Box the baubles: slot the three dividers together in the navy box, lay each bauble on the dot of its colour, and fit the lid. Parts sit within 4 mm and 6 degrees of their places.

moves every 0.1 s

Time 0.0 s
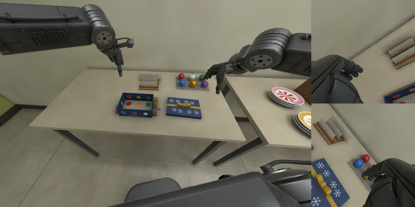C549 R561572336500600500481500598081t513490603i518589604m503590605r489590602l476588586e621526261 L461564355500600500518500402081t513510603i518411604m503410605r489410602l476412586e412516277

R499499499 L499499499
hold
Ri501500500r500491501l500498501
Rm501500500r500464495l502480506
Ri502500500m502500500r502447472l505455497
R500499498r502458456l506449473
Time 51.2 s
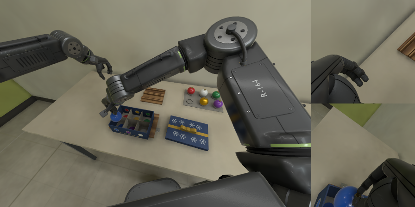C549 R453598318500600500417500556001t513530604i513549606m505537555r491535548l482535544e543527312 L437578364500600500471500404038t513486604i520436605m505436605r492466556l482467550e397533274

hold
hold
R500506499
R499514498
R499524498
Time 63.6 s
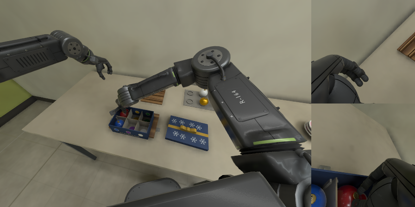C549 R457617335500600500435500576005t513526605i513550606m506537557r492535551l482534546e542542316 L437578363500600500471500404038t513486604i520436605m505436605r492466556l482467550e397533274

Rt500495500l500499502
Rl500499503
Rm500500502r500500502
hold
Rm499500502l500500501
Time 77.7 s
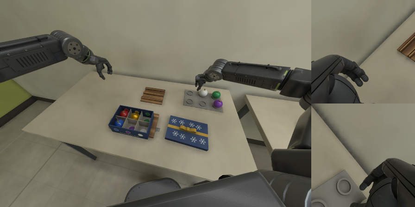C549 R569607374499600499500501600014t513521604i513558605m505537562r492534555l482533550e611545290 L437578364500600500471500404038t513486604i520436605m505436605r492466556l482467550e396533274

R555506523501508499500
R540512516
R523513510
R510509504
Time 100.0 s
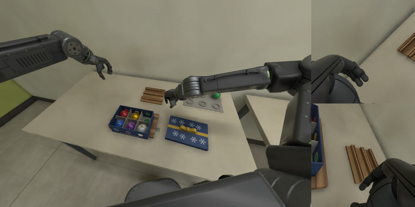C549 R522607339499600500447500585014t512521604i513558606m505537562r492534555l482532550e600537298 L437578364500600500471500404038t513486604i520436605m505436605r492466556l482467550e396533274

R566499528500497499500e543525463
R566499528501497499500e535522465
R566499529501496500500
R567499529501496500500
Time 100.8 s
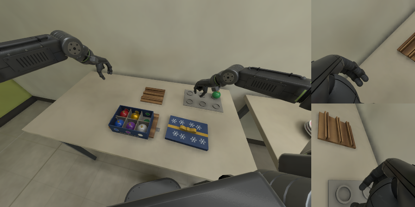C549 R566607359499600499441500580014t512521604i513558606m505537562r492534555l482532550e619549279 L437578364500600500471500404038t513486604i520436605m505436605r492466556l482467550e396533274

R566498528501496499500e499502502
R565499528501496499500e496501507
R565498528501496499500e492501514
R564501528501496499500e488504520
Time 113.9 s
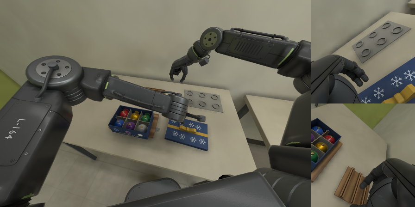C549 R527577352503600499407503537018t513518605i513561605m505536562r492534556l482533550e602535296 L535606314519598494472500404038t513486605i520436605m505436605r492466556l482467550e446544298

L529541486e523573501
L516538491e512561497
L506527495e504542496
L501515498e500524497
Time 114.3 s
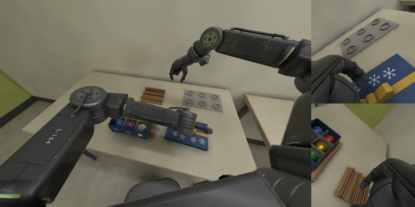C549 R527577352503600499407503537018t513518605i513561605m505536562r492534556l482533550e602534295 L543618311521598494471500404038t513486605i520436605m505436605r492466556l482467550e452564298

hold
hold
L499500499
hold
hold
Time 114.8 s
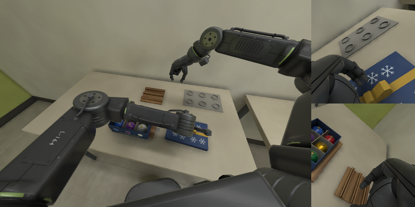C549 R527576352503600499407503537018t513518605i513561605m505536562r492534556l482533550e602534295 L543620311521598494472500404038t513486605i520436605m505436605r492466556l482467550e452567297

hold
L498499499
R498499499
hold
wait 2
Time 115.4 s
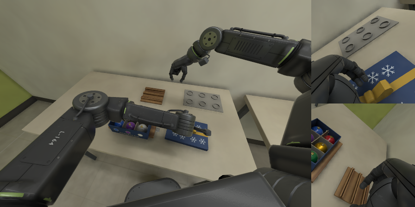C549 R527576352503600499407503537018t513518605i513561605m505536562r492534556l482533550e602534295 L543620311521598494472500404038t513486605i520436605m505436605r492466556l482467550e452567297

hold
L499504499t500495500i500505500m500504500
L498509500e498512498
L498513500t500495500i500505500m500504500e498519496
L498513500t500496500i500505500m500504500e497519496
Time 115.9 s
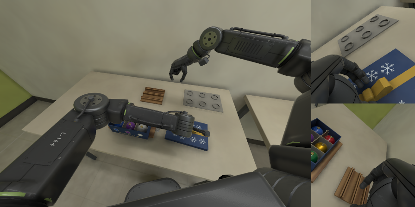C549 R527576352503600499407503537018t513518605i513561605m505536562r492534556l482533550e602534296 L543622311521598494471500404029t513482605i520441605m505439605r492466556l482467550e451570297

L498511499t500496500i500505500m500504500e499517496
L499507499501500501500t500496500i500505500m500504500e499516496
Lt500495500i500505500m500504500
L500501499t500495500i500505500m500504500
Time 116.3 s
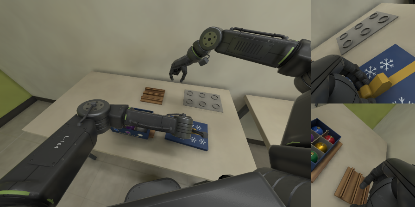C549 R527576352503600499407503537018t513518605i513561605m505536562r492534556l482533550e602534295 L543625311520598494472500404019t513477605i520446605m505444605r492466556l482467550e451575295

Lt499500500i500501500m500504500
Lm500504500
Lt500500499m500504500
L499498498m500505500
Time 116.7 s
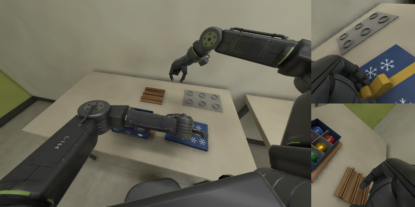C549 R527577352503600499407503537018t513518605i513561605m505536562r492534556l482533550e602534296 L543625311520598495472500404019t513479605i520447605m505448605r492466556l482467550e451575295

L499488498t500492499i500502500m500500499l500500499e498501500
L499473499t500488498i500504499m500501499r500500497l500500498e498493502
L498455499e498474506
L493443500t501491498i499505498m500505498l501500498e495453509
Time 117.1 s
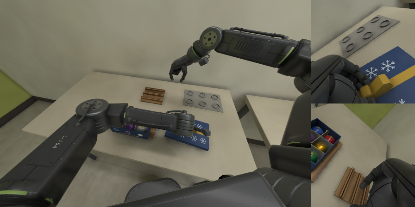C549 R527576352503600499407503537018t513518605i513561605m505536562r492534556l482533550e602534295 L542618311520598494472500404016t512476605i520448606m505447605r492466553l482467549e451573296

L478445501500500499500t501492498r500500498l501500498e479443508
Re499502501 L461455504501499499500r500500498e462438504
L444472506501499498500r500500498l500500498e448442497
L435487507501498498500e437461491
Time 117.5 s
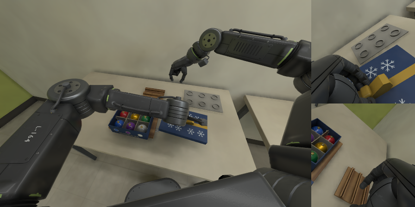C549 R527577352503600499407503537018t513518605i513561605m505536562r492534556l482533550e602535296 L532603312521598496472502404016t512477605i520448605m506448605r492466551l483467546e440554298

L430495508501498498500r500500498l500499498e433480484
L429500508501498498500e429492478
L428502508501498498500e430502472
L428502509501498499500e430508466
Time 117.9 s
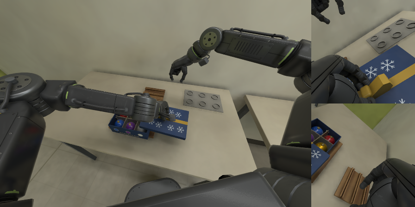C549 R527577352503600499407503537018t513518605i513561605m505536562r492534556l482533550e602535295 L509602316524597498474504403016t512477605i520448605m506448605r492466549l482466545e417549291

L428502508501498499500r500499499l500499499e433508460
L429502508502498499500e437505455
L430501508502498498500
L433501508
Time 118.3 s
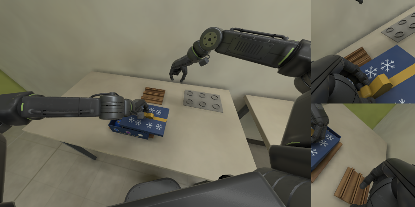C549 R527577352503600499407503537018t513518605i513561605m505536562r492534556l482533550e603535295 L486603319526597500477507403016t512477605i520448605m506448605r492466549l482465544e396551277

L443502506501499499500t502491498i500504499r499499499
L457501505
R500499499 L475500503501499500500
Lt501492498
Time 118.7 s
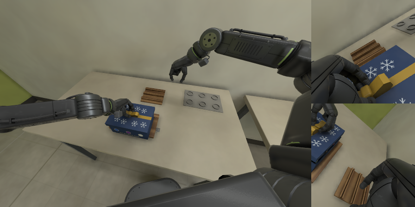C549 R527577352503600499407503537018t513518605i513561605m505536562r492534556l482533550e603535296 L470603321527596502478508403016t513477605i520448605m506448605r491465548l482465544e385552264

Lt500494499i499503500m499503499r500500501l500500501
L499499499
Li499504499r500500502
hold
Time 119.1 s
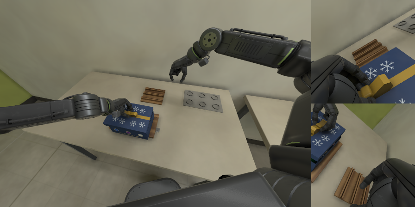C549 R527577352503600499407503537018t513518605i513561605m505536562r492534556l482533550e603535296 L469603321527596502478508403017t513477605i520448606m505448605r491465549l482465545e384552264

L500501499500500499500
L500503500500500496500
L500505501501500495500
L499506501501501495500
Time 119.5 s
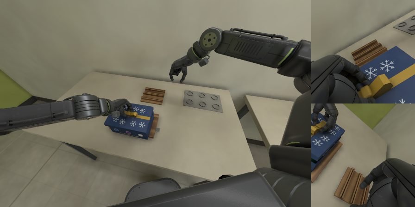C549 R527577352503600499407503537018t513518605i513561605m505536562r492534556l482533550e603535296 L469604322530595502478509403017t513477605i520448606m505448605r491465550l482465545e384553263

L500506500
L500507499
L501506500
L503504501
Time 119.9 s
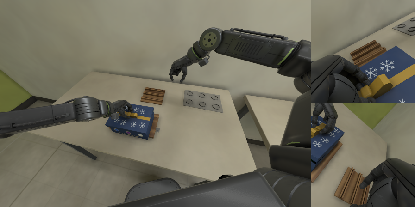C549 R527577352503600499407503537018t513518605i513561605m505536562r492534556l482533550e603535296 L469607322532595502478510403017t513477605i520448606m505448605r491465550l482465545e384555262

L504502502
L505502502
L504503501499500501500
L503505501498500503500
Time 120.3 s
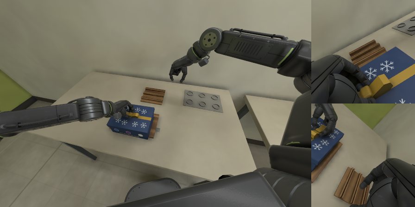C549 R527577352503600499407503537018t513518605i513561605m505536562r492534556l482533550e603535296 L470608323532595502478510403017t513477605i520448606m505448605r491465550l482465545e385556264

L502505501497500504500
L501506500496500505500e507493511
L501506500496500505500
L500506499
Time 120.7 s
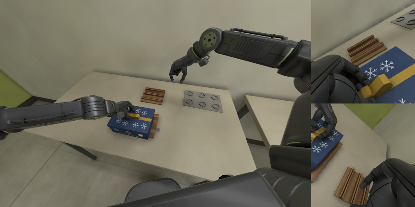C549 R527577352503600499407503537018t513518605i513561605m505536562r492534556l482533550e603535296 L470610323527596498477504403017t513477605i520448606m505448605r491465550l482465545e387555267

L500506499
L499507499
L499506499
L500504499
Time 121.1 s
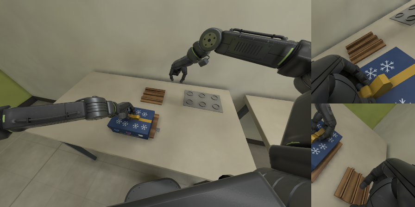C549 R527577352503600499407503537018t513518605i513561605m505536562r492534556l482533550e603535296 L470612323526597497477503403016t513477605i520448606m505448605r491465550l482465545e387555268

Lt500492498l501501501
Lt500491498
Lm500503499r500500499
Lt501490498l500499499
L500499499
Lr500500499
Li499504499
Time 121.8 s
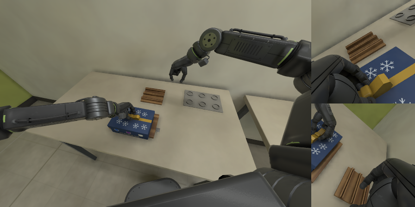C549 R527577352503600499407503537018t513518605i513561605m505536562r492534556l482533550e603535296 L470612323526597497477503403016t513477605i520448606m505448605r491465549l482465544e387555268

hold
L500500499
L500499499
Lt500492497i500505498
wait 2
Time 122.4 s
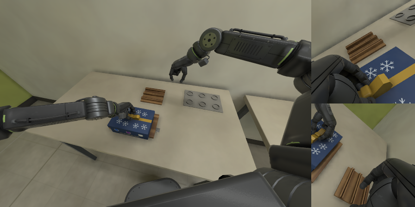C549 R527577352503600499407503537018t513518605i513561605m505536562r492534556l482533550e603535296 L471612323526597497477503403016t513477604i520448605m505448605r491465549l482465544e387555268

Lt500495499i500503499m500502499
Lt500499500i499500500m500501500
L500500499t500501500i500499500m500499500
Lt500501500i500498500m500498500
Lt500501500i500497500m500497500
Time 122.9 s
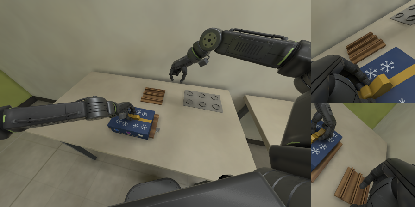C549 R527577352503600499407503537018t513518605i513561605m505536562r492534556l482533550e603535296 L471612323526597497477503403019t512479605i520447605m505447605r491465549l482465544e387555268

Lt500502500i500497500m500497500
Lt500506500i500492500m500492500r500500502l500500501
Lt500507500i500492500m500491500r500500503l500502502
Lt500504500r500500503l500501502
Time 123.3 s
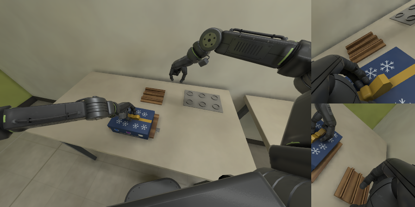C549 R527577352503600499407503537018t513518605i513561605m505536562r492534556l482533550e603535296 L471612323526597497477503403031t512483605i520439605m505440605r491465551l482466545e387555268

Li500497500r500500503
Ll500500501
Lr500500502l500500501
L500499499l500500501
L499497499l500500501
L498491499r500501501l501500501
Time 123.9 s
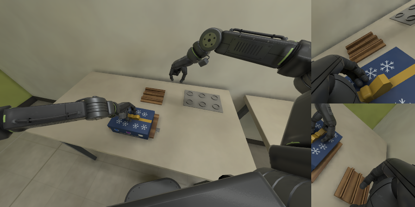C549 R527577352503600499407503537018t513518605i513561605m505536562r492534556l482533550e603535296 L470612323526597497477503403036t512485605i520436605m505436605r491465554l481466548e387555268

L496481498l501500501
L488471497l500500501
L473464494499500500500l500500501
L458462491
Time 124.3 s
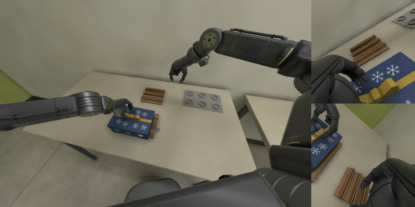C549 R527577352503600499407503537018t513518605i513561605m505536562r492534556l482533550e602535295 L466604322526597497477503403036t512485605i520436605m505436605r492466555l482467549e384551264

L448463489
L448468489500500500500
L457474490
L469482493e489495470
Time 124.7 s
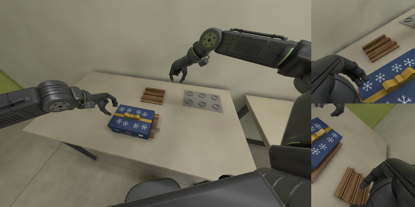C549 R527577352503600499407503537018t513518605i513561605m505536562r492534556l482533550e603535296 L450593319526597497478503403036t512485605i520436605m505436605r492466555l482467549e377548248

L483490496
hold
hold
hold
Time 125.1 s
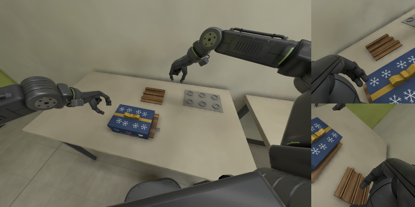C549 R527577352503600499407503537018t513518605i513561605m505536562r492534556l482533550e603535296 L446590318526597496477502403036t512485605i520436605m505436605r492466555l482467549e376546244

L500499499
hold
hold
L501499499
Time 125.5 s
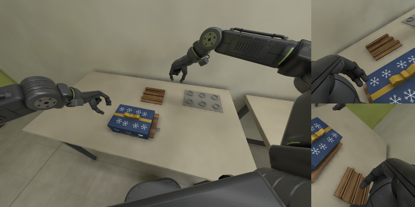C549 R527577352503600499407503537018t513518605i513561605m505536562r492534556l482533550e603535296 L446590318526597496477502403036t512485605i520436605m505436605r492466555l482467549e376546244

hold
hold
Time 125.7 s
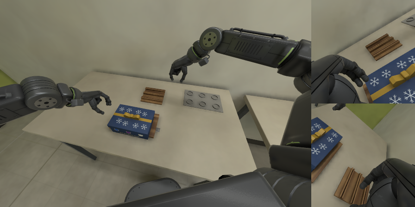C549 R527577352503600499407503537018t513518605i513561605m505536562r492534556l482533550e603535296 L446590318526597496477502403036t512485605i520436605m505436605r492466555l482467549e376546244

hold
hold
hold
hold
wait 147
done
